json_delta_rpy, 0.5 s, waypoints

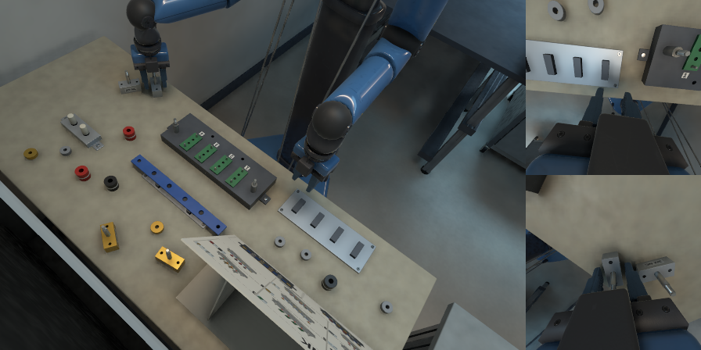R 366 -298 832, 0 0 -100, 86 -50 0, 41. L 319 244 883, 0 0 -100, 1 -100 0, 36. Base. Camera 775 408 1588, -46 -29 -84, -69 72 13

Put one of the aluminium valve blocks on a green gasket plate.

{"right": {"position": {"x": 0.0, "y": 0.0, "z": -14.3}, "rotation": {"roll": -0.1, "pitch": -0.1, "yaw": 0.3}}, "left": {"position": {"x": -0.1, "y": 0.1, "z": 0.0}}, "base": {"forward": -0.1, "left": 0.2, "turn_left": 0.0}}
